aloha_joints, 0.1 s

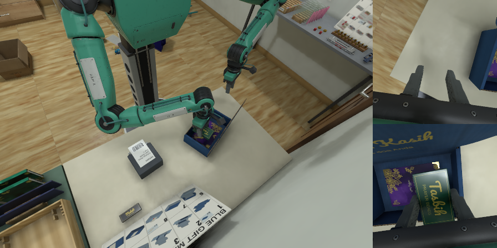R joints 36 15 -56 102 32 -100 41, 529 -16 919, 18 7 -98, 33 -94 -1, 53. L joints 70 61 -102 130 52 -74 93, 421 267 940, 16 5 -99, 29 -96 0, 40. Torso joints 773. Base. Camera 749 -364 1613, -36 37 -86, 61 79 9
[1.222, 1.065, -1.787, 2.265, 0.911, -1.296, 1.631, 0.36, 0.630, 0.268, -0.978, 1.783, 0.566, -1.740, 0.712, 0.48, 0.773, 0.000, 0.000, 0.000]

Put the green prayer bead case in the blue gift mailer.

[1.222, 1.064, -1.786, 2.267, 0.910, -1.298, 1.633, 0.36, 0.611, 0.233, -1.003, 1.701, 0.514, -1.671, 0.725, 0.40, 0.773, 0.000, 0.000, 0.000]
